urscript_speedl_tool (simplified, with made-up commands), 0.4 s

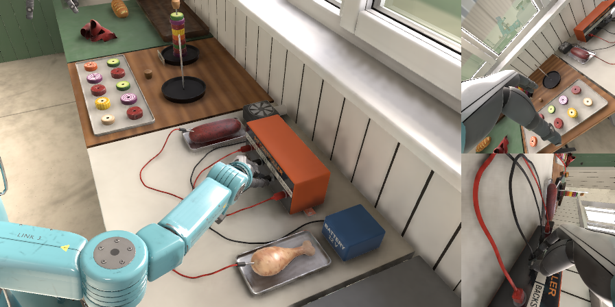R 82 680 688, 72 64 29, -37 0 93, 0, tips 16 36 124, 16 58 125, 7 45 62. L -485 394 1047, 0 100 0, -91 0 -41, 96, tips 15 12 123, 21 -106 124, 4 -106 125. Base. Camera 731, 0 65 76, 100 0 0

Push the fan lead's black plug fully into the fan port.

right: speedl(in_tool([-0.009, -0.009, 0.013, 0.02, 0.02, -0.01]), a=5)
right: rq_move(255)
right: set_thumb([0.000, 0.000, 0.000])
right: set_index([0.000, 0.000, 0.000])
right: set_middle([0.000, 0.000, 0.000])
left: speedl(in_tool([0.000, 0.000, 0.000, 0.00, 0.00, 0.00]), a=5)
left: rq_move(0)
left: set_thumb([0.000, 0.000, 0.000])
left: set_index([0.000, 0.000, 0.000])
left: set_middle([0.000, 0.000, 0.000])
set_base([0.000, 0.000, 0.000])
